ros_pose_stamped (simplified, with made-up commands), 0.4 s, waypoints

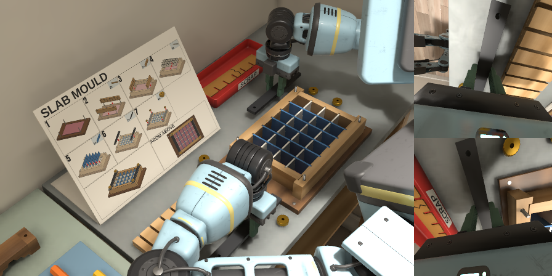R 657 -160 40, 0 -1 -100, -99 -14 0, 27. L 373 227 39, 0 -1 -100, 99 14 0, 27. Base. Camera -92 717 971, 55 -46 -70, -66 -75 -2
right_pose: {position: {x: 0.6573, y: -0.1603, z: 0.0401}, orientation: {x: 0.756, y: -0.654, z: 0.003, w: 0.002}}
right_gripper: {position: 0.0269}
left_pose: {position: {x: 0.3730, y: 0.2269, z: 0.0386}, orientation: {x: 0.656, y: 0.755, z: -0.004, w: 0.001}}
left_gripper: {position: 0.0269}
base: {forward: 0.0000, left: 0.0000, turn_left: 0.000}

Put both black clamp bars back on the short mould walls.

right_pose: {position: {x: 0.6461, y: -0.1621, z: 0.0991}, orientation: {x: 0.719, y: -0.695, z: 0.002, w: 0.002}}
right_gripper: {position: 0.0000}
left_pose: {position: {x: 0.3797, y: 0.2156, z: 0.0975}, orientation: {x: 0.697, y: 0.717, z: -0.005, w: 0.000}}
left_gripper: {position: 0.0002}
base: {forward: -0.0001, left: 0.0000, turn_left: 0.000}
